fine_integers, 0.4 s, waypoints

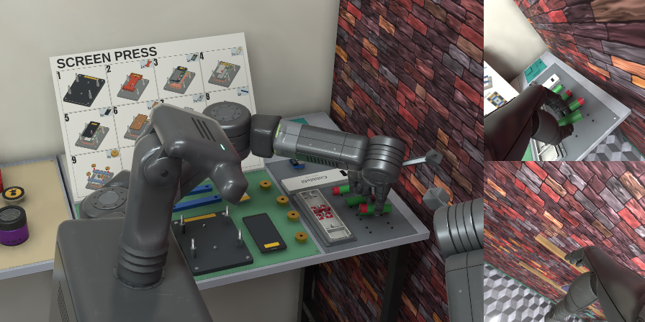R 537 -172 242, 0 0 -100, 100 0 0, 96, tips 15 -12 123, 21 106 124, 4 106 125, -13 107 122, -28 104 102. L 631 338 59, 10 1 -99, -24 -97 -3, 13, tips 14 -33 124, 24 -61 126, 6 -62 125, -10 -40 59, -21 -40 53. Base. Camera -88 -788 1017, 29 78 -55, 94 -34 1
53713,-17162,24171,-22206,-22207,27,9600,1493,-1202,12307,2112,10563,12425,394,10631,12533,-1255,10666,12163,-2815,10435,10224,63099,33771,5865,-30974,3726,-1583,1336,1449,-3272,12448,2384,-6058,12612,598,-6156,12504,-964,-3997,5891,-2133,-4002,5331,0,0,0

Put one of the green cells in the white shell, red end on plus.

53740,-17130,24163,-22218,-22216,27,9600,1492,-1200,12307,2112,10562,12425,393,10631,12533,-1256,10666,12164,-2815,10434,10224,59830,35586,5986,-28389,12203,-1867,0,1749,-4872,11948,2287,-5127,12292,564,-5465,12209,-969,-4080,5724,-2143,-4145,5067,-13,-34,1
